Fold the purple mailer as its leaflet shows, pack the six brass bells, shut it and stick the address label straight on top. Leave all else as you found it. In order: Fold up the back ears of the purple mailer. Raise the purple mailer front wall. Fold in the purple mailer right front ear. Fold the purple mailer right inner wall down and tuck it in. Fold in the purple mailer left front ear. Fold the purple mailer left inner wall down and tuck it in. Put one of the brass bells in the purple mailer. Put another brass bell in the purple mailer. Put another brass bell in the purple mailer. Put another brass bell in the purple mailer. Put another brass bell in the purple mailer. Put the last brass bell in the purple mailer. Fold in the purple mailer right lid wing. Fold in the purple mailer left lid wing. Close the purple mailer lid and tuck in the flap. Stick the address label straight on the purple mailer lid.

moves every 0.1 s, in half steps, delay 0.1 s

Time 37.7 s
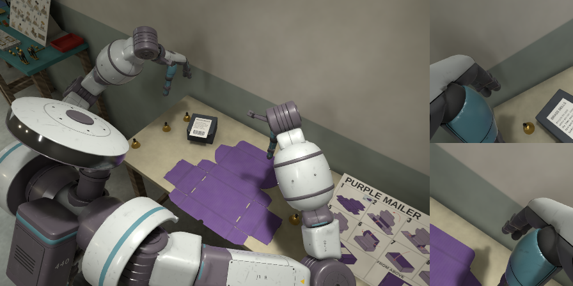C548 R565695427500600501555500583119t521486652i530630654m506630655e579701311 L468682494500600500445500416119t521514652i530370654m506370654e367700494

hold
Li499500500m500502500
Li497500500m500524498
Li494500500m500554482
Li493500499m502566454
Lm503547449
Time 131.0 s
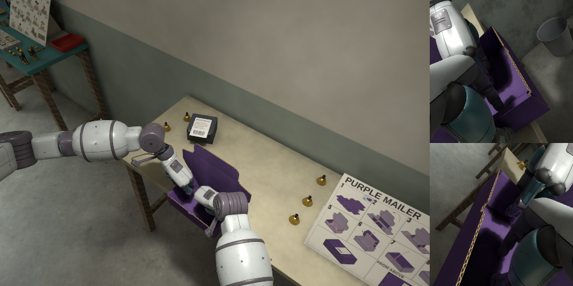C548 R504747387517597518432498573016t519531653i523581654m509554586e531703250 L477742407506598517421494561017t522466652i523414654m509445588e344686405

Rm500500501 Lt500494499i500503499m500500498
Rt503501500i500502500m500500503 Lt500493499i500505499m500500497
Rt503501501m500500503 Lm500500496
Rm500500503 Li500503500m500500496
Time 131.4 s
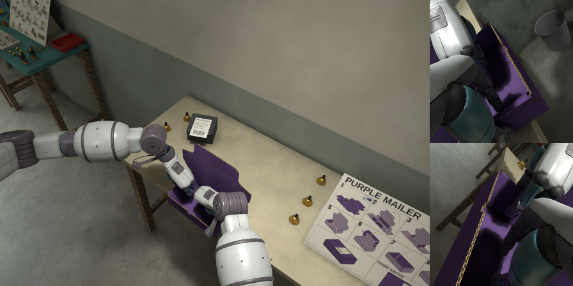C548 R504747387517597518432498573017t519531652i523582654m509554586e531703250 L476742407504598519421492561015t522465652i523415654m509445586e345686406

Rt503505500i500499500m500500501 L504506504t501491498i501507499m500500498
Rt503506500i500497500m500500497 L502508506t501489498i501508499m500500501
L502510506t501488497i501509498
Rt503505500i500498500m500500496 L500510506t501487497i501509498
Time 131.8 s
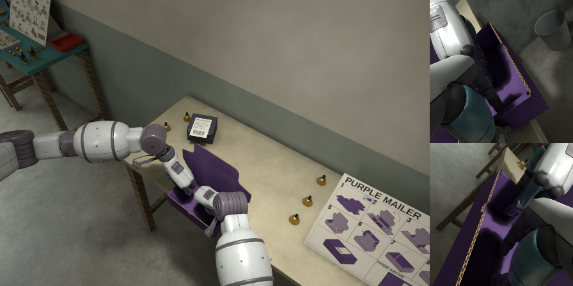C548 R504747387517597518432498573017t519531652i523582654m509554586e531703251 L476742407504598519421492561011t522463652i523418654m509445584e345686406

Rt503504500i500501500m500501497 L500512506t501487497i501509498
Rt503503500m500500499 L500512506t501487497i501509498
Rt503502500i500502500m500500502 L498510506t501487497i501510498
Rm500500503 L498510508t502487497i502512497
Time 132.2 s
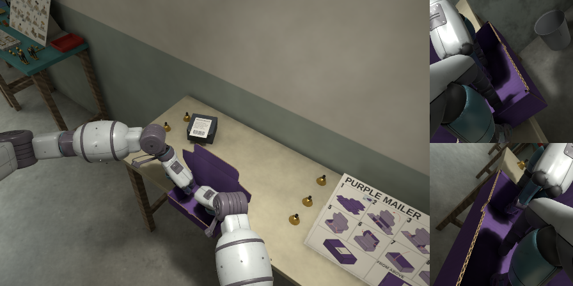C548 R504747387517597518432498573017t519531652i523582654m509555583e531703250 L475743408505598519421492561007t522460652i523420654m509445584e344686406

Rm500500504 Lt502486496i502514496
Rt503503500i500499500 L500512506t502485496i502516496
Rt503506500i500497500m500500499 Li503516495m500500499
Rt503507500i500496500m500500496 Lt502484495i503517495
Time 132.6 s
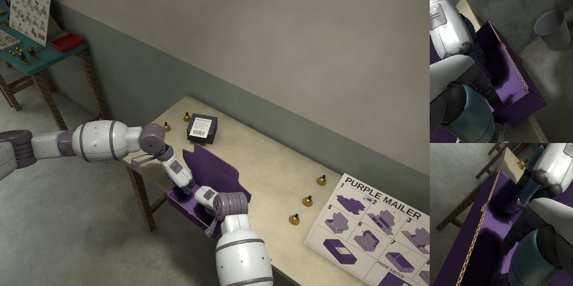C548 R504747387517597518432498573017t519531652i523582654m509554587e531703250 L475743408505598519421492561005t522458652i523420654m509445584e344685405

L498510506496502496500
Rt503505500i500498500m500500496 L496508508489504491500t502482494i502519494
Rt503503500i500499500m500501498 L495508510485504485500t503481494i503520494m500500499
Rt503502500i500501500m500501500 L493506510483504483500i504521493
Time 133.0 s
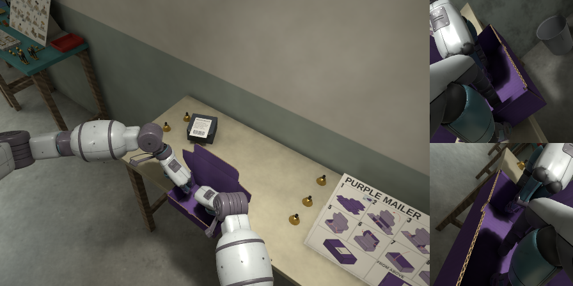C548 R504747387517597518432498573016t519531652i523582654m509555582e531703250 L475743408510598515422498563004t522457651i523420654m509445583e342686405

Rm500500503 L493504510483504481500t503481494i504523493
Rt503502500i500502500m500499504 L494504508485504481500t503482494i504524492m500500499
Rt503501501m500499504 L498504506487504485500t503482494i504523492
Rm500500504 Lt503481493i503519493m500500499
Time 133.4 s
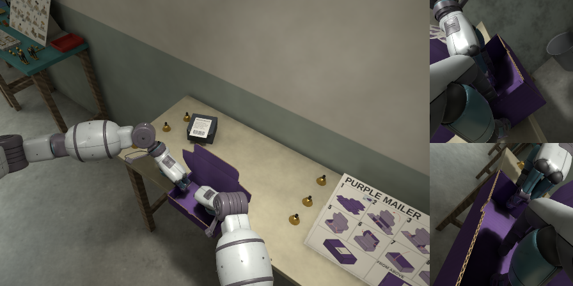C548 R504747387517597518432498573017t519531652i523582654m509554585e532703250 L474743409523597504424515564000t523451651i525428653m509445582e336688402

Rt503503500i500501500 L502504502496502496500t503480492i503520492
Rm500500501 Lt503478491i503522491m500500499
Rm500500499 Lt504477491i504523490
Rt503505500i500498500m500500498 Li504524490m500499499
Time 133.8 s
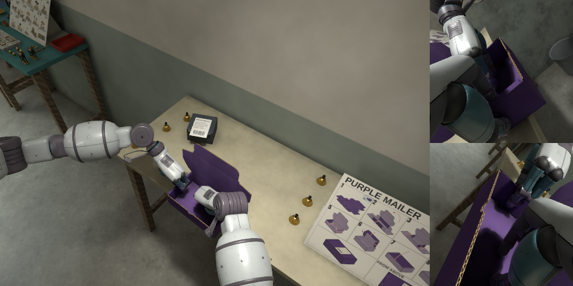C548 R504747387517597518432498573017t519531652i523582654m509554587e532703250 L473743409526597502426518564000t523451651i525427653m509445581e335689401

Rt503508500i500495500m500500496 Lt504476490i504525489m500499499
Rt503509499m500500496 L504512500500500504500t503480492i502522491m500499498
Rt503508499m500500496 L506524498504498508500t501484494i497519492e508496508
Rt503505500i500499500m500500497 L504532496507498510500t499486495i491517493
Rt503504500i500501500m500501498 L506538500504500508500t500488496i498513495
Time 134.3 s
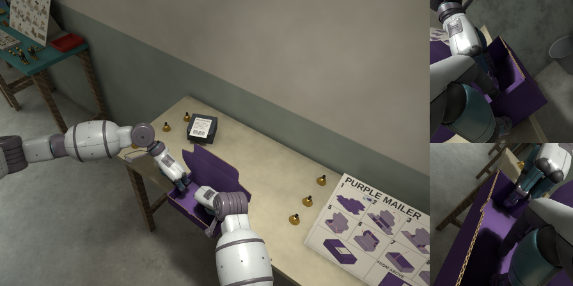C548 R504747387517597519432498573016t519531652i523580654m509554583e531703250 L473743409524597504424516564000t523450651i529427654m509444579e336688402

Rt503502501i500502500m500500501 L508544506502500506500t502490497i501512496
Rm500500503 L508548506t502490497i501510497
Rt503500501i499503501m500500504 L506548506500500504500t502490497i501509497
Rm500500504 Lt502490497
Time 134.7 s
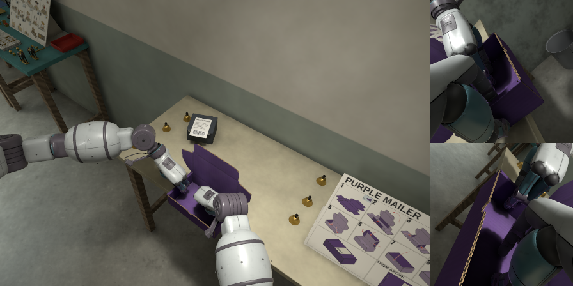C548 R504747387517597519432498573015t518532652i523581654m509555582e531704250 L474744409521597507424512564000t521453651i525429653m509443576e337687402

Rm500500504 Li501508498
Rm500500504 L504546506498500504500i501507498
Lt502490497
Ri500504500m500500502
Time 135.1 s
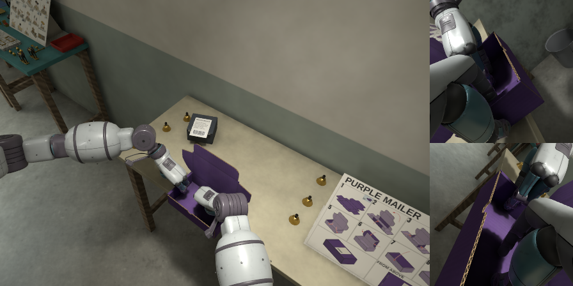C548 R504747387517597519432497573015t517532652i523581654m509554588e531704250 L474744409521597508424511564000t521453652i525429653m509443575e337688403

R506520508m500500502 L504532508498500504500
R506502508500496502500 L502512508500500506500
R515494517508492496500t504499501 L503506510500500506500
R523494525517488487500t503498501m499500502
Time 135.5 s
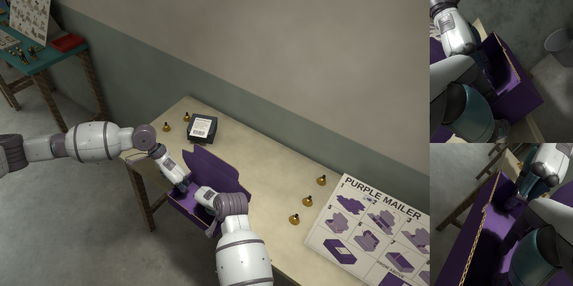C548 R504746387517597519430498572017t520532653i523584654m509554590e532703250 L474744409519598509423509564000t521453651i525428653m509444577e337687403

R527496527521484481500i499501500
R525500527521482479500m500500502
R530502530515486485500 L509508510
R532506532m500500501 L523508523
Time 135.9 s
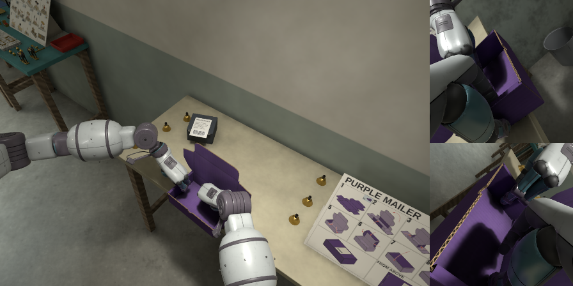C548 R510745393525591533423498564019t521530654i523585654m508554592e533702251 L474744410518598509423509564000t521453652i525428653m509444578e337687403

R538508540 L536508538
R545506548500498500500 L544508546498498502500
R547506552 L547508550
R549506553500498500500 L547508552500496500500
